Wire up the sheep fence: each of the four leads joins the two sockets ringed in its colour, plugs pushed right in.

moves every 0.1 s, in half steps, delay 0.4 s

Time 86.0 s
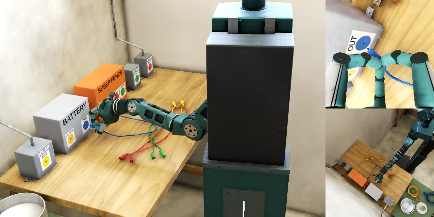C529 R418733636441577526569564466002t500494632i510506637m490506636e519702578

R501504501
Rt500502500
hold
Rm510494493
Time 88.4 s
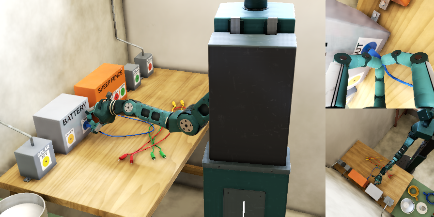C529 R413734638439574527565567465002t500495633i510506637m490506637e515698580

Rt500499501i492495495m507496496
Rm508495495
Rt500501500i491495494
Ri490494493m509495494
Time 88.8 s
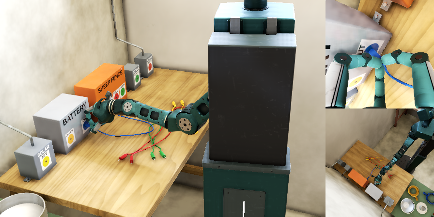C529 R412733638438574527565567465002t500495633i510506638m490506637e514698581

Rm510494494
R494508503t500499500i491495494m508495495
Rt500497502i494497496m505497497
Rt500490503i502501498m498501499
Rt500489504i503502499m496502500
Rt500489504i504502499
Rm496502500
Ri501501500m499501500
Rt500496501
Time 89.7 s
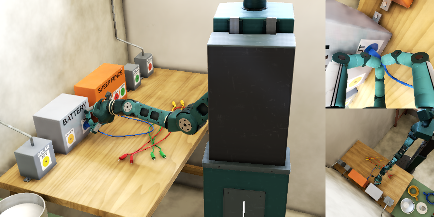C529 R412734638438574528565568465009t500488635i511507636m489507636e514698581

R501498499t500492501i504503500m496502500
R508490497t500491501
R531470494500498497500t500491501
R559452494501498493500
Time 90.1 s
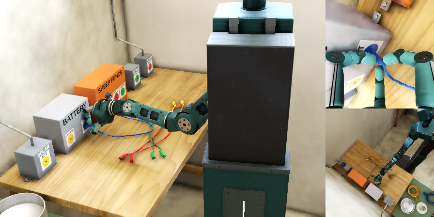C529 R412734638438574527565567465016t500484636i514508636m486508636e514698581

R578458506507494484500t500501500
R581474526514486477500t500504500
R575488537517482474500
R570496540515480473500
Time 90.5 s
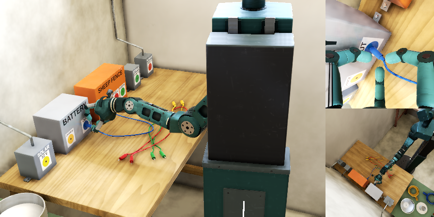C529 R416729637439574527566567466028t500475637i518510636m482510636e517700579

R567502540515478473500t500501500
R566504542517478474500
R567510543515478476500
R567512546515478476500
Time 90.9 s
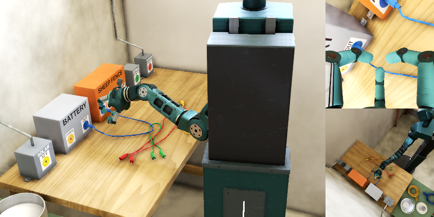C529 R433724643448580529579558479026t500478637i518511636m482510636e525704580

R566516547514478474500
R566516547514478474500
R567514546515478476500
R568514544515478476500
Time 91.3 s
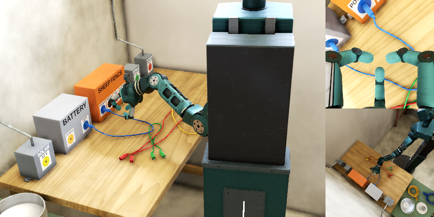C529 R449726653460586532591542501026t500478637i518511636m482510636e529703587

R568510544515478476500
R568510542515478476500
R567510540515478476500
R568508542517478474500
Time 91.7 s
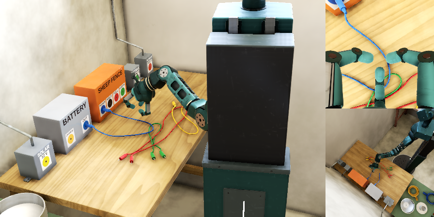C529 R463728663470588536595524520026t500478637i518511636m482510636e532701593

R567508543517478474500
R567510543515478476500
R568510544515478476500
R570510543515478476500
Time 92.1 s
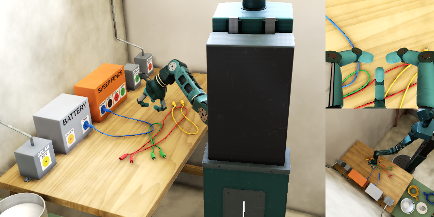C529 R476730671478588542593507536026t500478637i518511636m482510636e535700596

R563510539514480477500
R551510530510484481500
R531506519506490489500
hold
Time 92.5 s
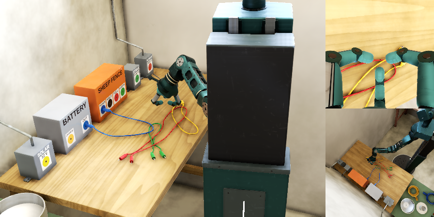C529 R493731681487586550584483551026t500478637i518511636m482510636e539697602

hold
hold
hold
R499520516t500501499i499500500m501500500
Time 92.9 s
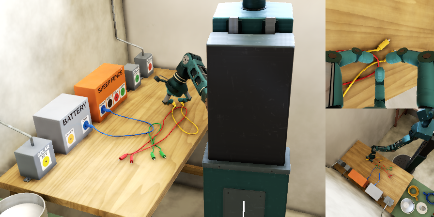C529 R500732686490584553578473557026t500478637i518511636m482510636e541696605

R498540528500498500500t500502499i498499499m502499499
R496550535t500504498i496498498m504497498
R495548531t500504500i497498500m503498500
R496538524t500501499i498499499m502499499
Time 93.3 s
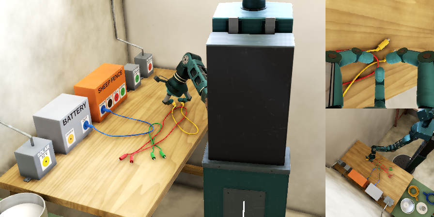C529 R500733686490584553578473557026t500478637i518511636m482510636e541696605

R497528514t500500501i500500501m500500501
R499514507i499500500m501499500
R500510503t500503499i496498498m503498499
Rt500501500i499500500m499500501
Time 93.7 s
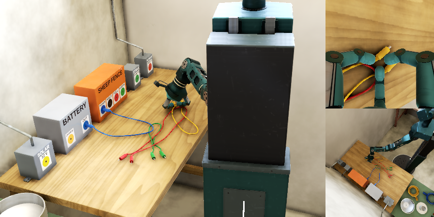C529 R499743693490584553577473558018t500482636i515509635m485508635e540690610

Rt500502499i497499499m502499500
R499508501501500501500t500503501i498499502m501499502
Rt500504501
Rt500504501i497498501m502499502
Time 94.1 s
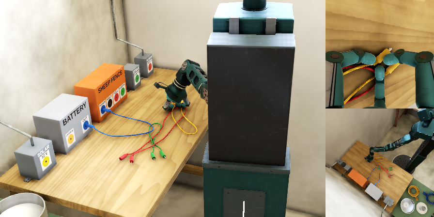C529 R499744694490584553577473557014t500484635i513507634m487507634e540689611

Rt500504500i496498500m503498501
Rt500502500i496498500m501500501
Rt500499499i496498500m499501500
Rt500501499i499500500m501500500
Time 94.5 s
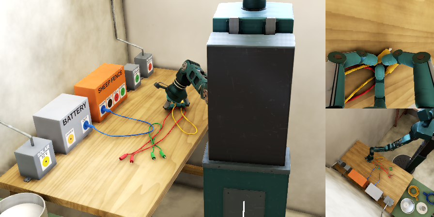C529 R499744694490584554577472557010t500487636i511507636m488507635e540690611

Rt500503498i497498498m504498498
Rt500504498i497498497m505497498
Rt500504498
Rt500505498i497498498m506497497
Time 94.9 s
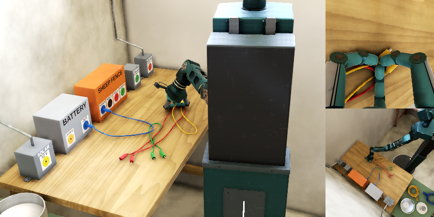C529 R499744694490584554577472557007t500488636i508504636m488507636e540690611

Rt500505497
Rt500506497i497499498m507496496
hold
R499508501t500507496i497498498m508495495
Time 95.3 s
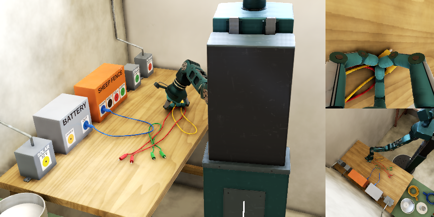C529 R499744694490584554577472557004t500488636i505503634m488507636e540690611

R500496500500500500500
R500480500
R497448500
R496424499501498501500t500506497i495497497m506497497
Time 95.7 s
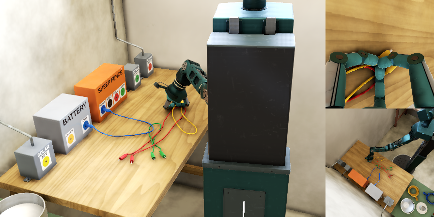C529 R499744694490584554577472557003t500488637i504502633m488507636e540690611

R493442496501496501500t500501501i500500502m500500502
R494478494t500504501i499499502m503499502
Rt500505500m503498501
Rm505497500
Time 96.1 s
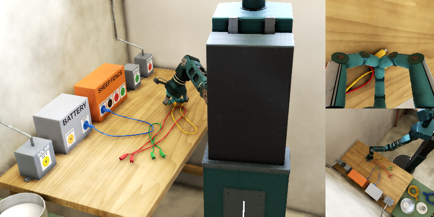C529 R499736694490584554577472557000t500491636i505503634m492505635e540690611

Rt500504497i496498498m504498497
Rt500505496i495497497m504498496 B502500502
Rm504498496 B511500513
B525501531
